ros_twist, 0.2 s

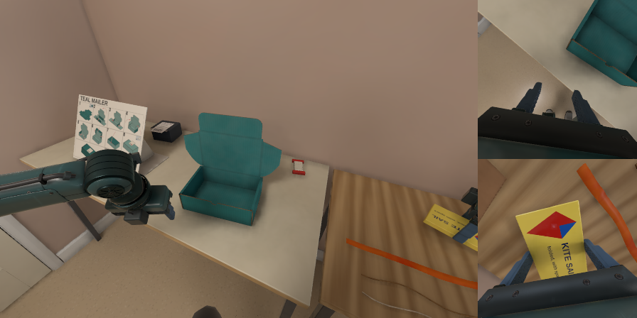R 340 -683 66, 0 0 -100, -49 87 0, 97. L 443 145 140, 35 -4 -94, -10 -99 0, 60. Base. Camera 116 -12 526, 81 -12 -58, -14 -99 0

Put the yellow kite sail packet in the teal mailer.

right_twist: {linear: {x: -0.005, y: 0.074, z: 0.191}, angular: {x: 0.00, y: 0.01, z: 0.09}}
right_gripper: {position: 0.091}
left_twist: {linear: {x: 0.000, y: 0.000, z: 0.000}, angular: {x: 0.00, y: 0.00, z: 0.00}}
left_gripper: {position: 0.060}
cmd_vel: {linear: {x: 0.000, y: 0.000}, angular: {z: 0.00}}
